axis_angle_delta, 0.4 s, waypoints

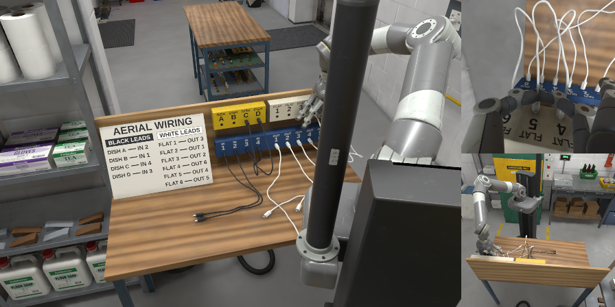R 709 103 222, 9 -9 -99, -44 89 -13, 0, tips 0 -13 158, 30 116 164, 0 9 160, -30 114 166. Base. Camera -557 218 944, 78 18 -59, 20 -98 -4

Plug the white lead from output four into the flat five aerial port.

position: 1.1 0.5 0.1; rotation: 0.43 -0.71 0.56 0.5; thumb: 0.0 0.5 -0.3; index: 0.0 -0.2 0.1; middle: 0.0 -0.6 -0.3; ring: 0.0 0.5 -0.4
base: 0.0 0.0 0.0
